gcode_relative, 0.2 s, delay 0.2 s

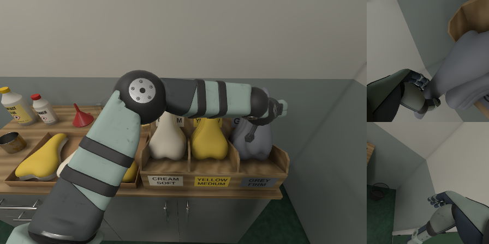R 446 -413 1340, 1 -1 -100, 91 -42 1, 81, tips 13 -10 103, 18 89 104, 3 90 105, -11 90 102. L 671 -51 1199, 80 32 -50, -36 93 2, 26, tips 12 -18 104, 18 -57 105, 3 -57 105, -10 -56 101. Base. Head 23 41. Camera 132 32 1547, 69 29 -66, 39 -92 0

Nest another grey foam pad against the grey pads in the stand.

T1 G91 G1 X0.1 Y-0.4 Z-0.2
T2 G91 G1 X7.9 Y3.7 Z-14.2 A0.0 B0.0 C0.0 S11.2
